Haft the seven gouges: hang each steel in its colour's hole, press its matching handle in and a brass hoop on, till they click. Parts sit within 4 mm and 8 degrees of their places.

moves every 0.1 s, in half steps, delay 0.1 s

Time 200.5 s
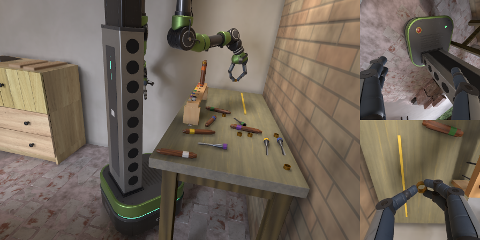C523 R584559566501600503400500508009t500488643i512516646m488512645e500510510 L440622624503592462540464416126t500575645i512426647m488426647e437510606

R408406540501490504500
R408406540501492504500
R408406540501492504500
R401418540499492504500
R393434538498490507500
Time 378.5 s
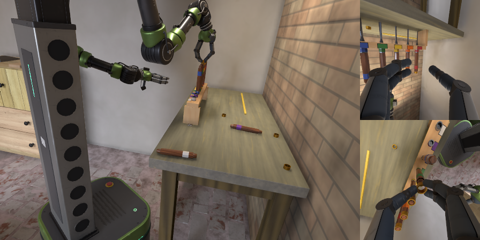C523 R531535539494600498405494469010t500487644i512514646m488514646e478521472 L481569560590519538462496592036t500527646i512474646m488475647e358525518

hold
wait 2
R501504496
R500510494
R500516494
R499518496t500516493i500485494m500484493
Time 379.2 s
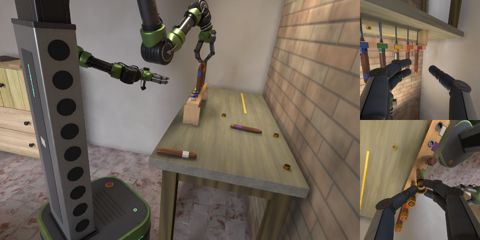C523 R531536538494600498405493469010t500487644i512514646m488514646e477521471 L481569560590519538462496592036t500527646i512474646m488475647e358525518

R499520498t500506498i500495498m500494498
R499522498t500499500i500501500m500501500
Rt500498500i500502500m500502500
Rt500497500i500503500m500503500
Rt500497500i500504500m500504500
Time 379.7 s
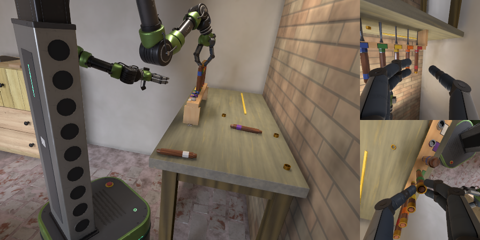C523 R531539538494600498405493469015t500484644i512516646m488517646e476522469 L481569560590519538462496592036t500527646i512474646m488475647e358525518

Rt500491500i500509500m500509500
R497500499t500491500
Rt500493501
Rm500502500
R499496498
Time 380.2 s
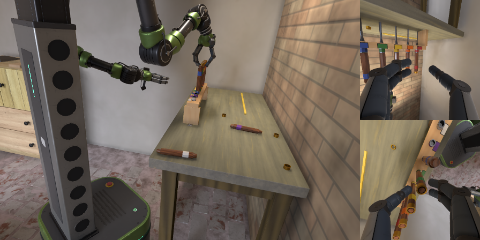C523 R531540538494600498405493469034t500475645i512525646m488525646e476522469 L481569560590519538462496592036t500527646i512474646m488475647e358525518

R497482499
R496466499t500504500i500497500m500497500
R496468499t500512500i500489500m500489500
hold
Rt500511500i500489500m500489500
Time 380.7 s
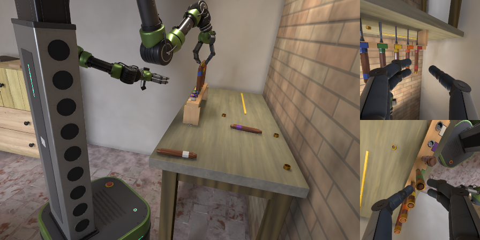C523 R531536538494600498405494469022t500481645i512520646m488520646e477522470 L481569560590519538462496592036t500527646i512474646m488475647e358525518

Rt500505500i500496500m500496500
Rt500503500i500496500m500496500
Rt500502499i500499500m500499500
Rt500507497i500495498m500495498
Rt500501500i500499500m500499500
Rt500505498i500496499m500496499
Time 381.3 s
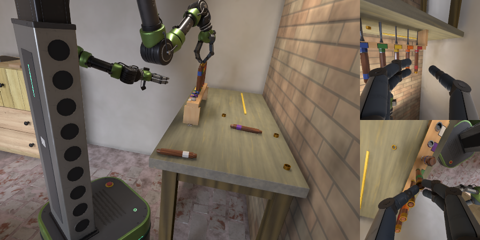C523 R531535538494600498405494469005t500490644i512512646m488512646e477522471 L481569560590519538462496592036t500527646i512474646m488475647e358525518

Rt500508497i500493498m500493498
Rt500499501i500501501m500501501
Rt500494503i500502502m500502502
R497508499t500493503i500503502m500503502
R497518499
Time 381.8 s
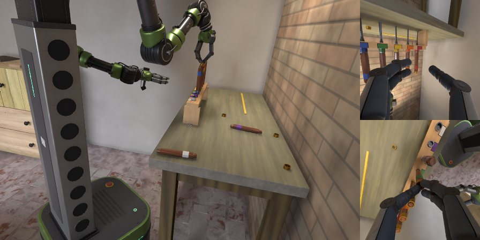C523 R531535538494600498405494469002t500491645i512510646m488510646e477522471 L481569560590519538462496592036t500527646i512474646m488475647e358525518

R497528499
R499530496
R499530496
hold
R501530497i500501501m500501501
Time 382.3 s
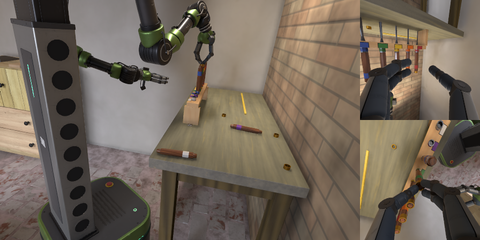C523 R530537538495600499405495469004t500489645i512510646m488510646e477522470 L481568560590518539462496592036t500527646i512474646m488475647e358525518

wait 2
Rt500501499
R499524496t500505498i500497499m500497499
R499516498t500507497i500495498m500495498
R501508497t500510496i500493498m500493498
R501504497t500512495i500492497m500491497
R499494496t500512495i500493498
R499480496t500510496i500497499
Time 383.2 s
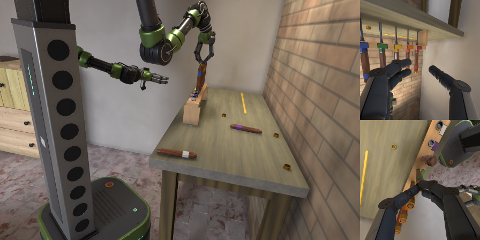C523 R531537538494600498405494469000t500492644i512504643m488509645e477522470 L481569560590519538462496592036t500527646i512474646m488475647e358526518

R511462494501500497500t500505498i500499500m500496499
R535446491506502494500t500492503i500506503m500506503
R563456482510504491500t500484503i500515503m500514503
R587484470511506488500t500478503i500521503m500521503
R593524462509504489500i500517501m500516501
